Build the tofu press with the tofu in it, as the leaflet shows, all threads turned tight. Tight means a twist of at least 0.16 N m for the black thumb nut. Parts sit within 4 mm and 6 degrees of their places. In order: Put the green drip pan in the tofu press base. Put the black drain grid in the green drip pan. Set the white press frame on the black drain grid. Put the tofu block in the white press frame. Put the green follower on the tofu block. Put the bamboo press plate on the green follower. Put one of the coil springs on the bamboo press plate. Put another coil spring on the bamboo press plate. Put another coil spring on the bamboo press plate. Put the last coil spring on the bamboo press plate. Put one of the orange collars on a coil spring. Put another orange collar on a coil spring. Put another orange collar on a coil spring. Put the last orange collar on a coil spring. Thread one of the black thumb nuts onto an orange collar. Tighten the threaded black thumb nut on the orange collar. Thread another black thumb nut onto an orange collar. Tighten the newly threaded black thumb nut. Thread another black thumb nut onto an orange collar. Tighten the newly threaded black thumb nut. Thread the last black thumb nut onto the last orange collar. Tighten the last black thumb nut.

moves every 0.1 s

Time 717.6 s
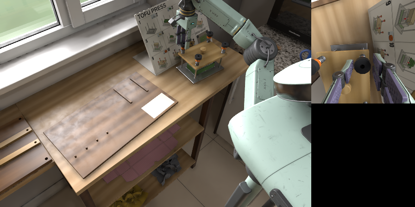C549 R536678495500600500442500581038e602654446

R500499500500449500500
R500499500500448500500
R500501500500449500500
R500501500500451500500e502496498
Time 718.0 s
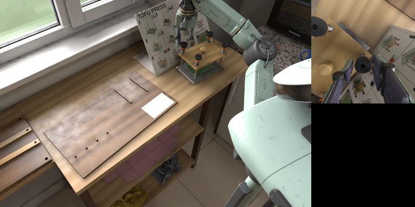C549 R536678495500600500401500516038e602655446

R500500500500457500500
R500499500500466500500
R500501500500482500500
R500500500500494500500
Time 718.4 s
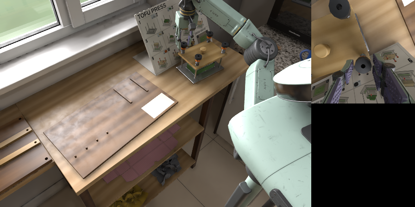C549 R536678495500600500403500476038e602654445

hold
R500500500500500500485
hold
hold
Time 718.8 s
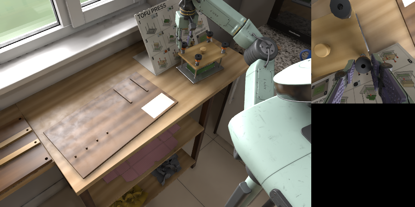C549 R536678495500600500403500475030e603654445

hold
hold
hold
R500500500500500500492
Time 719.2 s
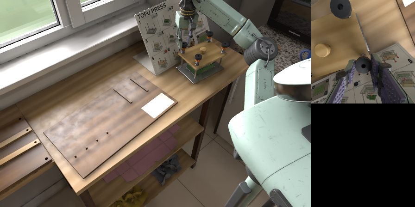C549 R536678495500600500403500475029e603654445

hold
hold
hold
hold
R500500500500513500500
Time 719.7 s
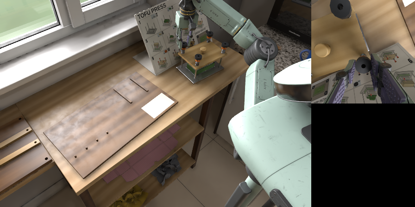C549 R536678495500600500403500478029e603654445

R500500500500528500500
R500500500500540500500
R499500500500547500500
R499500500500550500500e500489495
